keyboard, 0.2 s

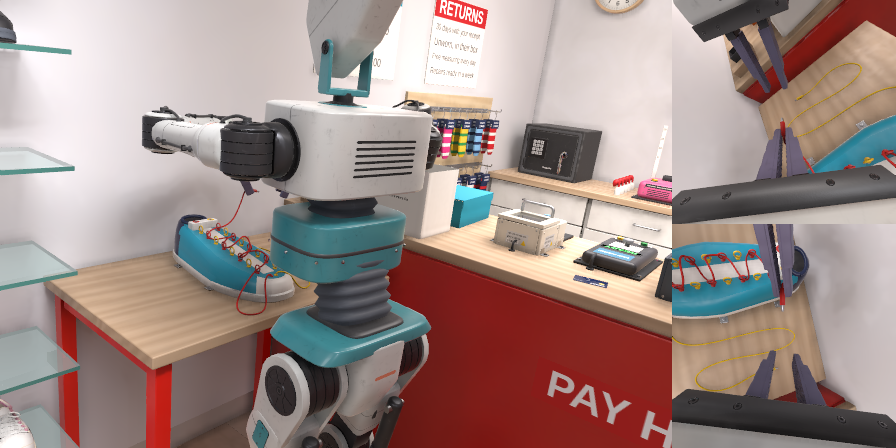R -135 379 1723, -37 93 9, -43 -25 87, 30. L -233 367 1648, 25 76 60, 46 46 -76, 7. Base. Camera 1357, 3 26 96, 100 -10 0

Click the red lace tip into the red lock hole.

R> d10 f16 w7 k2 e8 L> a14 r1 s7 k2 e3 j7 x7
